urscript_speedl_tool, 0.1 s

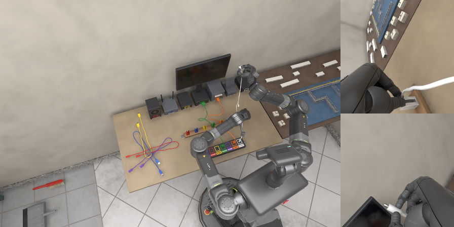R 376 1067 885, -66 32 68, 72 -1 70, 0, tips 18 34 106, 19 55 108, 6 44 64, -10 43 57, -22 42 52. L 431 1386 717, -13 89 43, -95 0 -30, 0, tips 15 -41 126, 17 -52 126, 7 -45 63, -10 -42 56, -22 -42 51. Base. Camera 1461, -3 88 48, 100 4 0

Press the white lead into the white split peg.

speedl(in_tool([-0.103, 0.004, 0.038, 0.00, 0.00, 0.00]), a=5) # right
rq_move(254) # right
set_thumb([0.000, 0.000, 0.000]) # right
set_index([0.000, 0.000, 0.000]) # right
set_middle([0.000, 0.000, 0.000]) # right
set_ring([0.000, 0.000, 0.000]) # right
set_little([0.000, 0.000, 0.000]) # right
speedl(in_tool([0.043, 0.003, 0.098, 0.00, 0.00, 0.00]), a=5) # left
rq_move(255) # left
set_thumb([0.000, 0.000, 0.000]) # left
set_index([0.000, 0.000, 0.000]) # left
set_middle([0.000, 0.000, 0.000]) # left
set_ring([0.000, 0.000, 0.000]) # left
set_little([0.000, 0.000, 0.000]) # left
set_base([0.000, 0.000, 0.00])
